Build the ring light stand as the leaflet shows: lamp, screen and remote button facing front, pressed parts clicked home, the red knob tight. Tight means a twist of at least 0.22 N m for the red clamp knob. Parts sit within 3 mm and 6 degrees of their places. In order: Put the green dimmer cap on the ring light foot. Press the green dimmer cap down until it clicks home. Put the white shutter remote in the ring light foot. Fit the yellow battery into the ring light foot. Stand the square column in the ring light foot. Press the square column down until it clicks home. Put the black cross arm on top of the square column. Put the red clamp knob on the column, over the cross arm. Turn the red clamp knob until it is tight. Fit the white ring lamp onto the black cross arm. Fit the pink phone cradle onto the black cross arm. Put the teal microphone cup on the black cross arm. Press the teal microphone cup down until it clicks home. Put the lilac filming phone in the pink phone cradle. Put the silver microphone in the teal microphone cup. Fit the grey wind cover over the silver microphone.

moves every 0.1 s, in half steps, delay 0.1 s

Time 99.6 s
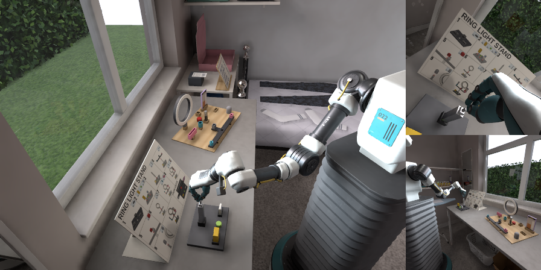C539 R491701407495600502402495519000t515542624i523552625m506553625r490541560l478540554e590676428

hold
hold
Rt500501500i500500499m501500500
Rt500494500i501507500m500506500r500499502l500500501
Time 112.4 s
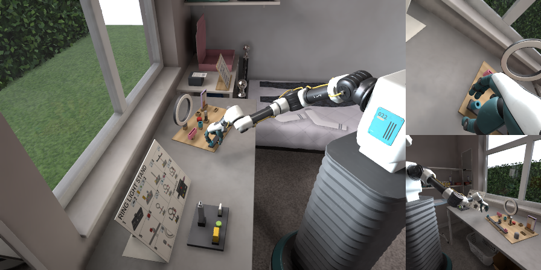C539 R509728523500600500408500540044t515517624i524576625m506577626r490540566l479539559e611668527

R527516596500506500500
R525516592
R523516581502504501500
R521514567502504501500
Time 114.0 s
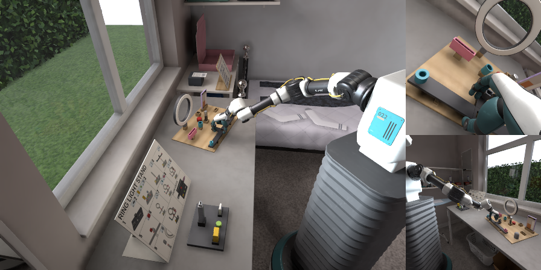C539 R517740558500600500411499546044t515517624i524576625m506577626r490540566l479539559e614660534

R502512497
hold
hold
hold
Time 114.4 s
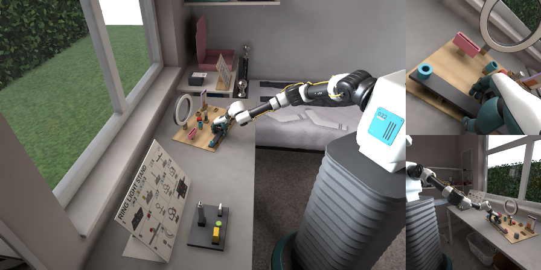C539 R517744558500600500411500546044t515517624i524576625m506577626r490540566l479539559e613665531

hold
R501494496
hold
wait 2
Rt502514501i498490501m498487500
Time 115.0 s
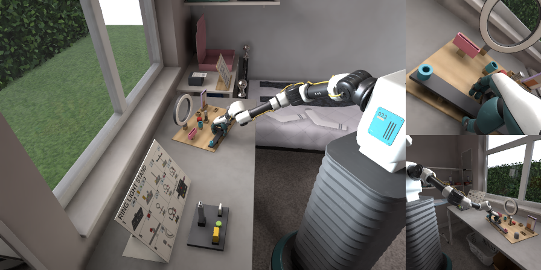C539 R517743558500600500411500546044t515517624i524576625m506577626r490540566l479539559e613665531

Rt502518500i498491501m497490502
Rt502516500i499491501m498489502
Rt501513499i499490500m499488500
Rt502519497
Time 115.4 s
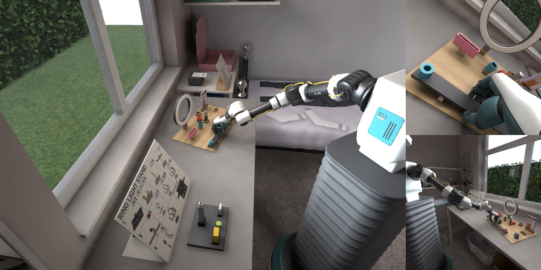C539 R517743558500600501411500546026t516528626i522569627m504569628r490540566l479539559e613665531

R502498497t502526494i499490500m500485498
Rt503532490i500490499m501483495
Rt502531490i499487498m501482493
Rt501530491m501482493
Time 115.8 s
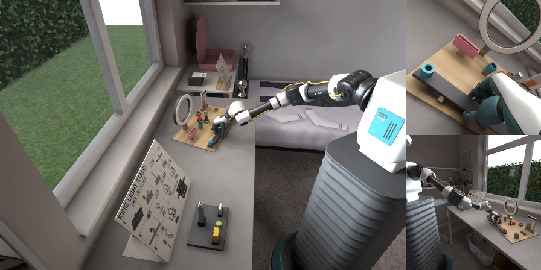C539 R517743558500600501411499546024t517528627i522568629m503567630r490540566l479539559e613664531

Rt500530490
hold
hold
R502488497
R504476495
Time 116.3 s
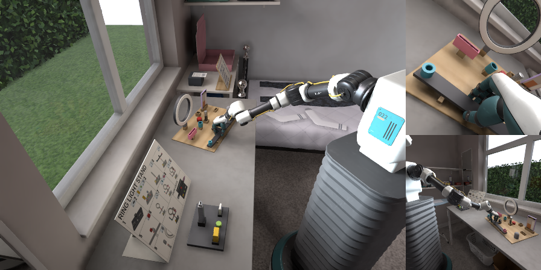C539 R517742557500600501411500546024t516528627i521568629m502566630r490540566l479539559e613664531

R500470483
R499472467500498500500
R497468449500496500500
R495462435501496498500
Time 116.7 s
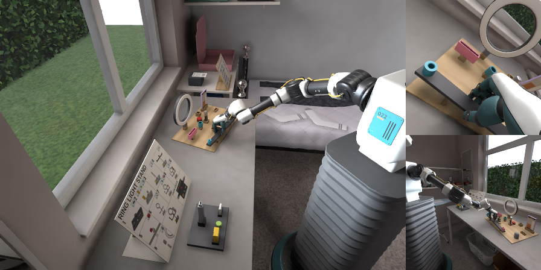C539 R517738553500600500411500545024t516528627i521568629m501566630r490540566l479539559e614659534

R493454418500494500500
R490452409500494500500
R487452405500494500500
R487450402500494500500
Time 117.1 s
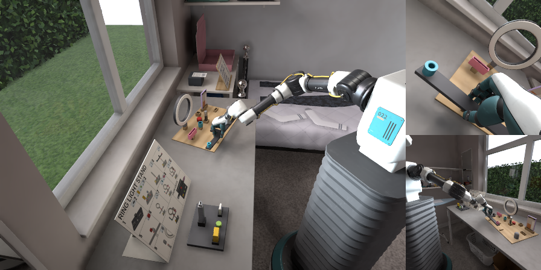C539 R514729536500600500409500542024t516528627i521568629m501566630r490540566l479539559e614653537

R487452402500494500500
R486454403500494500500
R483454401500494500500
R483456401501494498500
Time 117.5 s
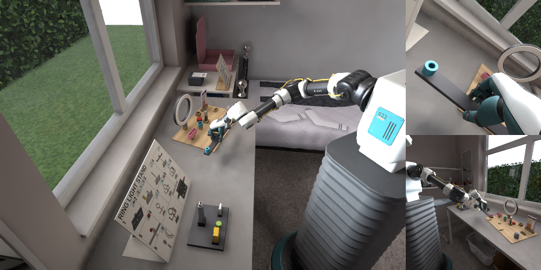C539 R511719512499600501407499537024t516528627i521568629m501566630r490540566l479539559e611664530

R480456402500492500500
R477458402500492500500
R475460401500494500500
R474462400500494500500
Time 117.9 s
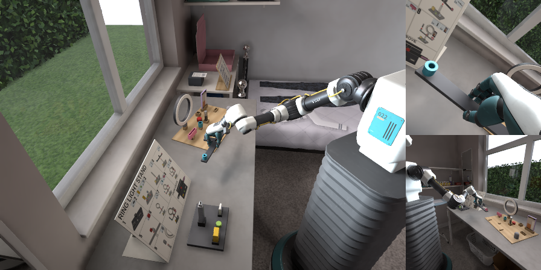C539 R507711494499600500406499533024t516528627i521568629m501566630r490540566l479539559e606677516

R473464401500494500500
R474466400500494500500
R475472401502494501500
R477474399502494501500
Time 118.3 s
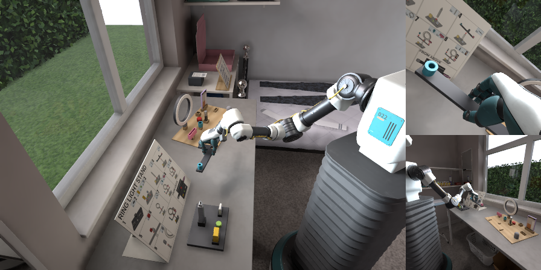C539 R500704473500600500404500529024t516528627i521568629m501566630r490540566l479539559e596688489

R479478396500494500500
R481480397500494500500
R483484397502494501500
R484486395500494503500
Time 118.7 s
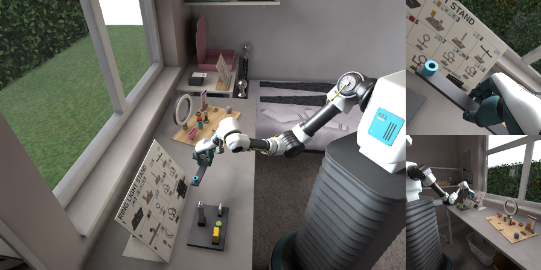C539 R495701450500600501403500524024t516528627i521568629m501566630r490540566l479539559e590688464

R487488395499494502500
R490490394500494500500
R490492394502494501500
R492494395499494502500
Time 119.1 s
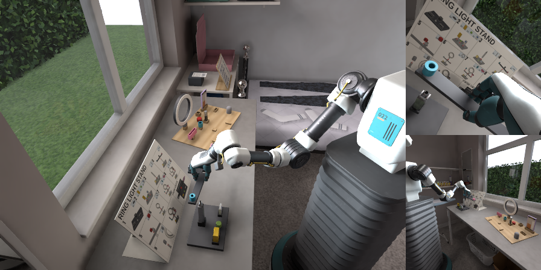C539 R492699425499600501402499519023t516528627i521568629m501566630r490540566l479539559e588681439

R492494398499494502500
R493496407500494500500
R495498418
R498500434499496502500
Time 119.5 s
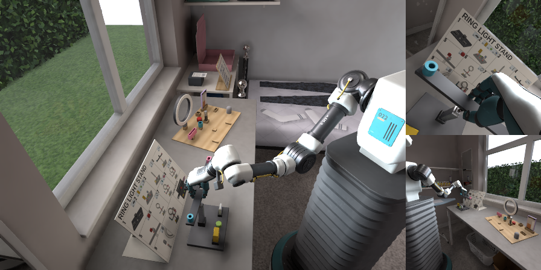C539 R489699405500600501401499515023t516528627i521568629m501566630r490540566l479539559e587673427

R500504453
R501508471
hold
R502500497
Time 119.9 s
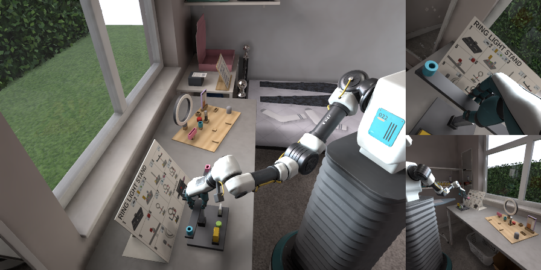C539 R489701398499600500401499514023t516528627i521568629m501566630r490540566l479539559e587670424

R503496500
hold
hold
hold
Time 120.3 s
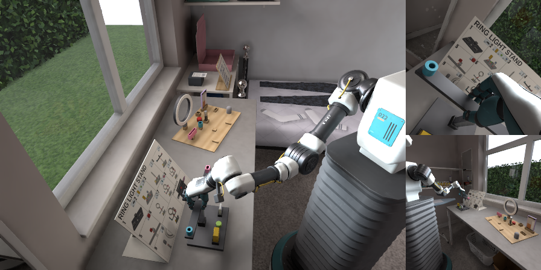C539 R489701398499600500401499514023t516528627i521568629m501566630r490540566l479539559e587670424

R504496501
hold
hold
R503496500503500500500
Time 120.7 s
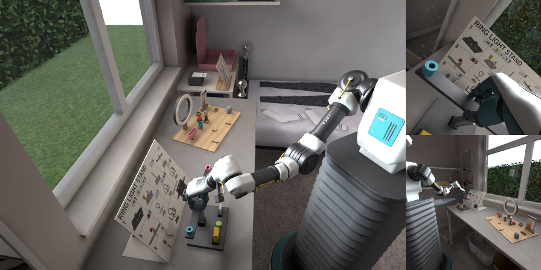C539 R489701398499600500401499514023t516528627i521568629m501566630r490540566l479539559e587670424

hold
hold
R503498500502498501500
R504500498503498502500
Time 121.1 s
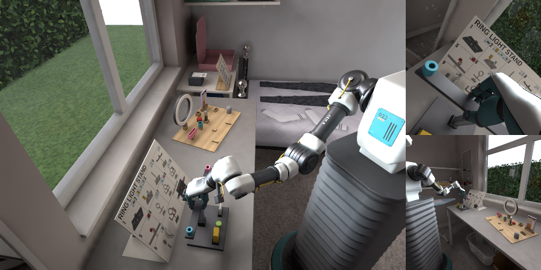C539 R489702398499600501401499514023t516528627i521568629m501566630r490540566l479539559e587670424

R506504499506498502500
R506506499508496503500
R504512498
R504516498
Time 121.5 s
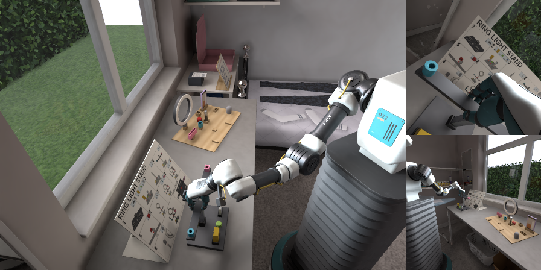C539 R489704398497600505401497511023t516528627i521568629m501566630r490540566l479539559e587671424

R503516500
R502512501
hold
hold
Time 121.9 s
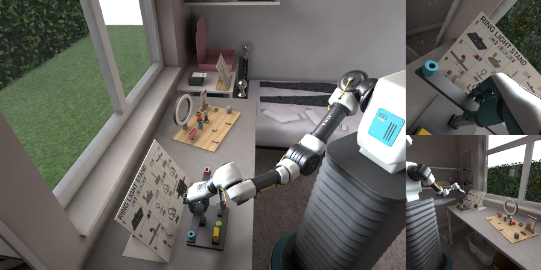C539 R489708398497600505401497511023t516528627i521568629m501566630r490540566l479539559e588672424

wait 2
R504496498
R504496495
R502500497
R503504500
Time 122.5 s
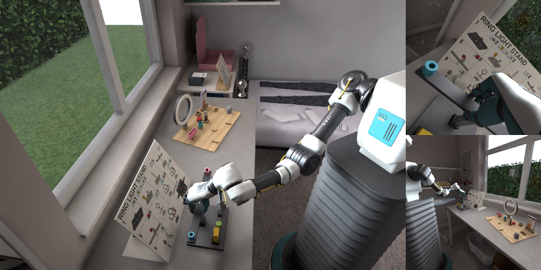C539 R489708398497600505401497511023t516528627i521568629m501566630r490540566l479539559e588672424

R503506500
R503504500
R503500500
hold
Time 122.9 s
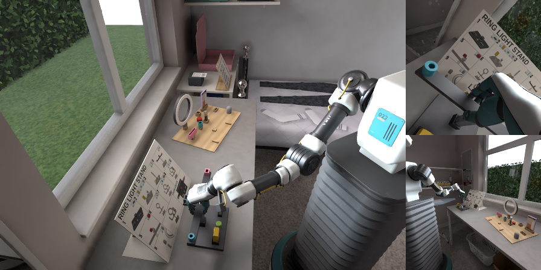C539 R489710398497600505401497511023t516528627i521568629m501566630r490540566l479539559e588672424

hold
hold
R503498500
R503502500
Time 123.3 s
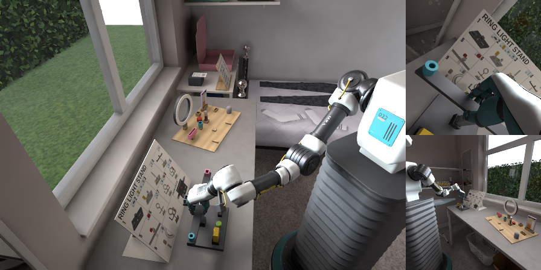C539 R489710398497600505401497511023t516528627i521568629m501566630r490540566l479539559e588672424

hold
R503498500502500501500
hold
R504496498
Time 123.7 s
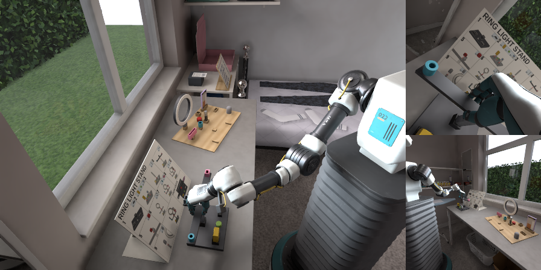C539 R489711398497600505401496511023t516528627i521568629m501566630r490540566l479539559e588672424

hold
hold
Rt498504499i500493499m501491497
Rt499500500i500499500m500499500
Rt500498500i499502500m500502500
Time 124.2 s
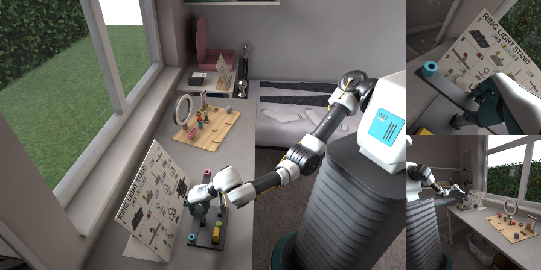C539 R489711398497600506401496511025t516526627i521567629m501566630r490540566l479539559e588672424

Rt501498500i499506500m499505500
Rt500495498i499513498m500508497
Rt500488497i501515497m502512496
R503496500t499492498i502506497m504507497
